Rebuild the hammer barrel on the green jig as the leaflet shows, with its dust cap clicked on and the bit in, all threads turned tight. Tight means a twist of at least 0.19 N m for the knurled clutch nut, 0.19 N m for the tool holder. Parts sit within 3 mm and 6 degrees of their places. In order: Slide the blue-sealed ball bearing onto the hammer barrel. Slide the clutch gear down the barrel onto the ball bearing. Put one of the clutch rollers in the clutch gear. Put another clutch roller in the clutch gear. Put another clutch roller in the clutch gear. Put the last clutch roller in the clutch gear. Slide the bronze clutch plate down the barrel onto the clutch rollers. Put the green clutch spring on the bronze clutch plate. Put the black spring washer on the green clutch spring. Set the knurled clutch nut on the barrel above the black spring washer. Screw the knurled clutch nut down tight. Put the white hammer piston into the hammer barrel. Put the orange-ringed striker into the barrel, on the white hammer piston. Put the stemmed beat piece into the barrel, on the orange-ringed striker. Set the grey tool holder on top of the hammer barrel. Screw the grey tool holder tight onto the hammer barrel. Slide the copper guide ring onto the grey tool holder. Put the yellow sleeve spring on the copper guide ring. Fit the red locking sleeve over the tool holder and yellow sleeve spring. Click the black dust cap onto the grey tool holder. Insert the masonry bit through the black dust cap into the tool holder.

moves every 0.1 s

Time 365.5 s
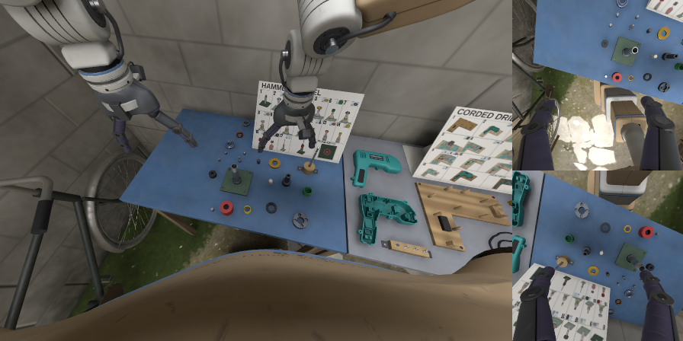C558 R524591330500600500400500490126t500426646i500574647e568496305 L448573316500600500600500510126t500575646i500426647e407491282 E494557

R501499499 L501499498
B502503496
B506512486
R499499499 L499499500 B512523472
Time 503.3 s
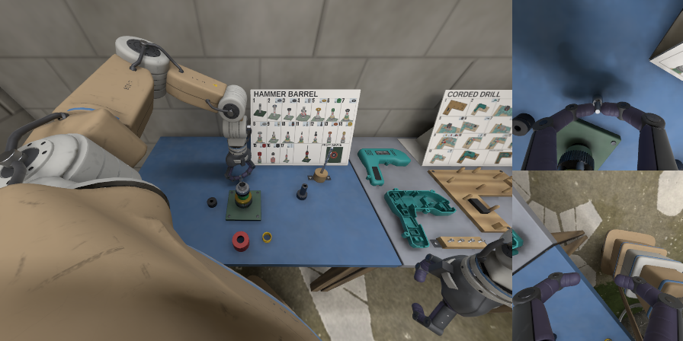C548 R586608263500600500441500419046t500468630i500531631e612514223 L488628358500600500587500549007t500512630i500489631e443529352 E543548

Lt500500499i500502499
Lt500498498i500505497
Lt500495497i500506496
L500497498
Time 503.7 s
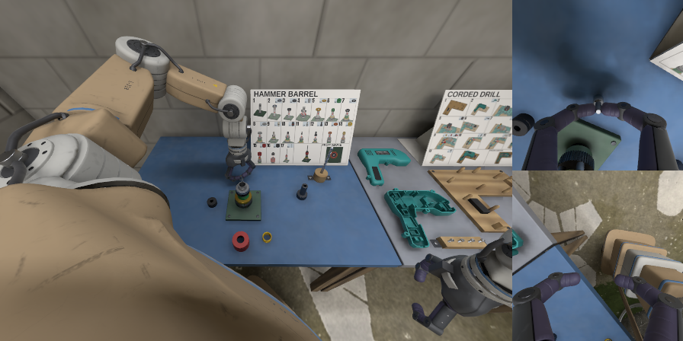C548 R586608263500600500441500419046t500468630i500531631e612514223 L488628358500600500587500549005t500512629i500490630e443529352 E543548

L498488495t500495498i500507497
L495477490i500507497
L491466478
L489458466
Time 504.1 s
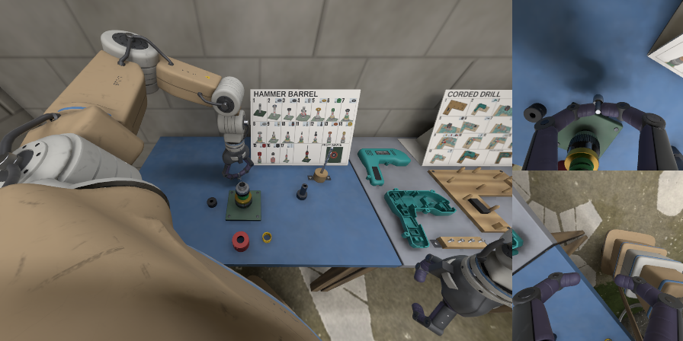C548 R586608263500600500441500419046t500468630i500531631e612514222 L486620354500600500587500549005t500511629i500491630e438525350 E543548

L493452460i500507496
L500449459e499469493
L512452463e515460492
L520458467e524458491
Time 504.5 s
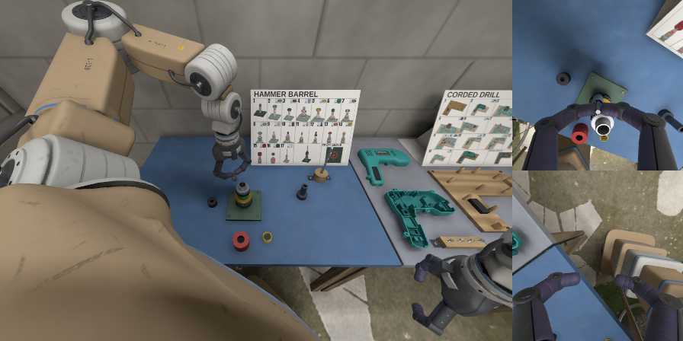C548 R587608263500600500441500419046t500468630i500531631e612514223 L486600338501600501587499549005t500511630i500491630e437513347 E543548

L519477475e525473494
L514496483
L507503491
hold
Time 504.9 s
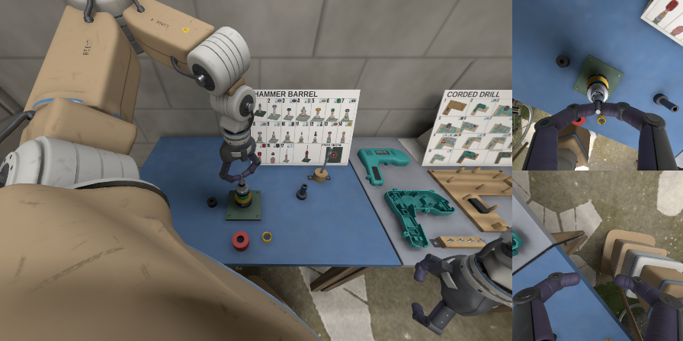C548 R586608263500600500441500419046t500468630i500531631e612514223 L492595331500600500587500549005t500511630i500491630e444506346 E543548

hold
hold
hold
hold
hold
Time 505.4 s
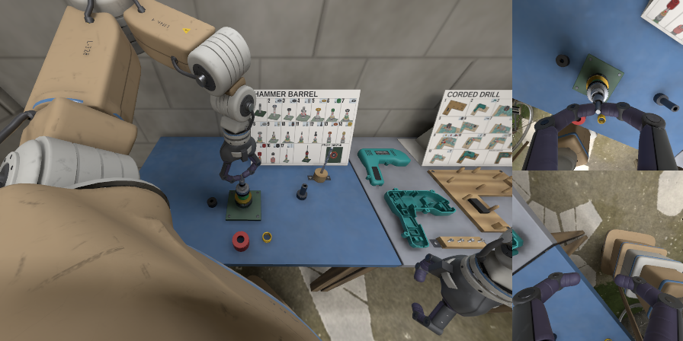C548 R586608263500600500441500419046t500468630i500531631e612514223 L492595331500600500587500549005t500511630i500491630e444506346 E543548

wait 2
L500501498
L500503498
L499503498
L499501498
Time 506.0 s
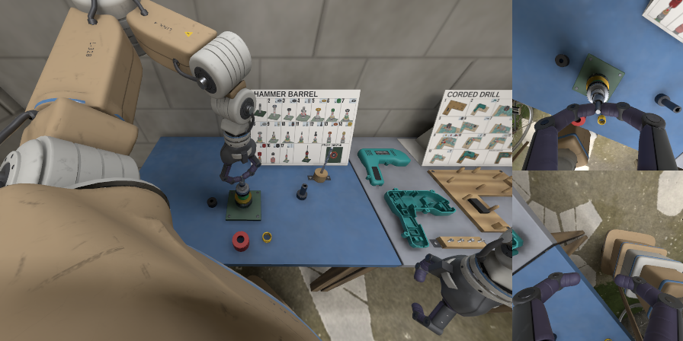C548 R586608263500600500441500419046t500468630i500531631e612514223 L492596331500600500587500549005t500511630i500491630e445507346 E543548

L500501498
L500502498
hold
L500499499
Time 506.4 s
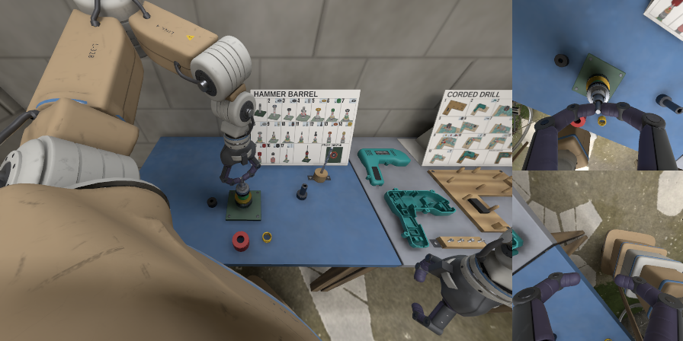C548 R586608263500600500441500419046t500468630i500531631e612514223 L492598331500600500587500549005t500511630i500491630e445508347 E543548

hold
hold
L500506498
L500513498t500497498i500506497
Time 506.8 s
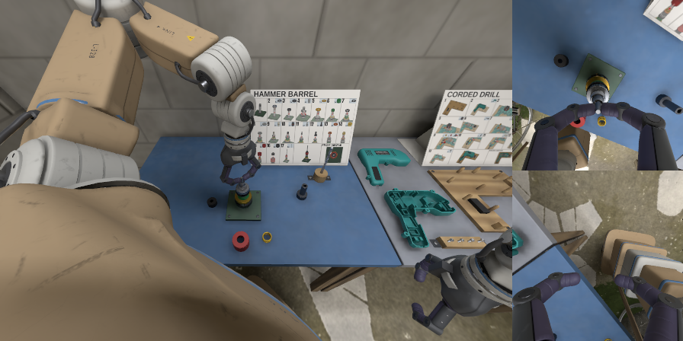C548 R586608263500600500441500419046t500468630i500531631e612514223 L492599331500600500587500549005t500511630i500491630e445508347 E543548

L500510499t500499499i500502499
Lt500501500i500499500
Lt500503500i500497500
Lt500504500i500496500
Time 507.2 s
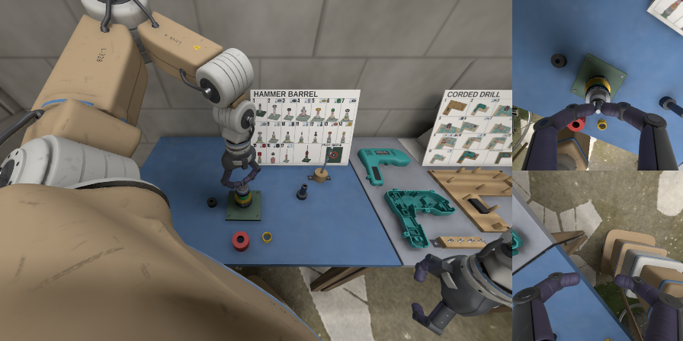C548 R586608263500600500441500419046t500468630i500531631e612514223 L492602331500600500587500549007t500513630i500489631e446510348 E543548

hold
Li500497500
Li500498500
hold
Li500499500
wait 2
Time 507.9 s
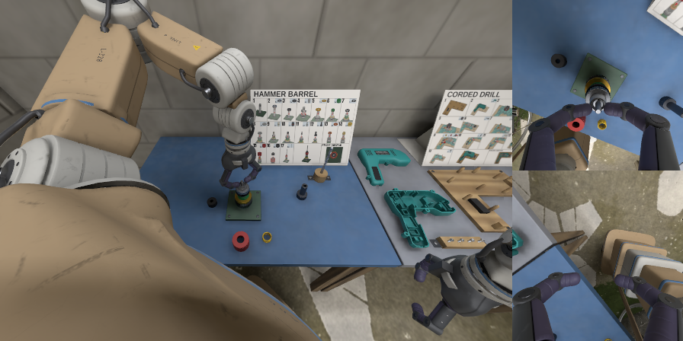C548 R586608263500600500441500419046t500468630i500531631e612514223 L492602331500600500587500549015t500516630i500485630e446510348 E543548

L508497491500496500500t500512502i500488500
L519497484500492500500t500516502i500484500
L535501487500481500500
L548506495500468500500e550500496
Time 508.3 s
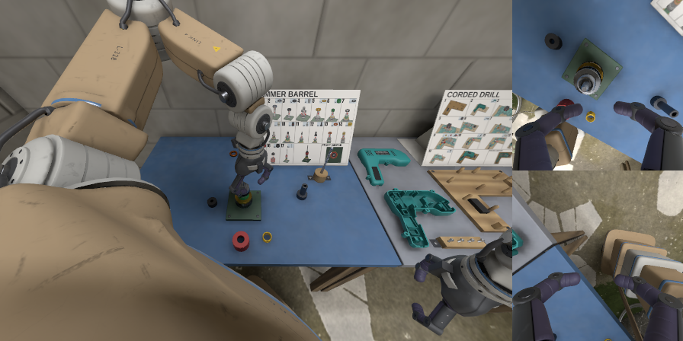C548 R586608263500600500441500419046t500468630i500531631e612514223 L503602327499600500575501566044t500531632i500471631e456509347 E543548

L555511504500459499500e552506494
L555514512501455499500
L555516518501453499500t500500499
L553517521501453499500t500500498
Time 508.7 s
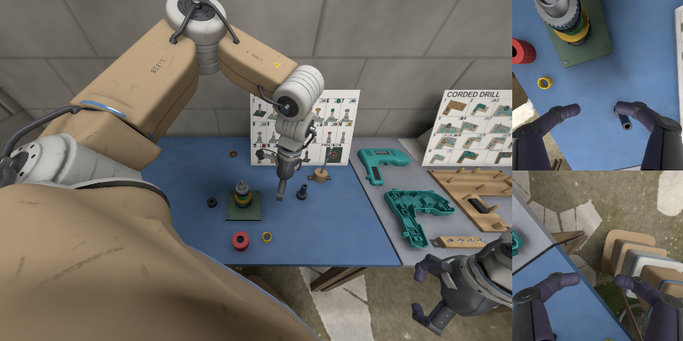C548 R586609263500600500441500419046t500468630i500531631e612514223 L523608331499600500528501596047t500532632i500469631e477514344 E543548

L550516521501456498500
L545514519501459498500
L534510514501469499500
L522507509501480499500
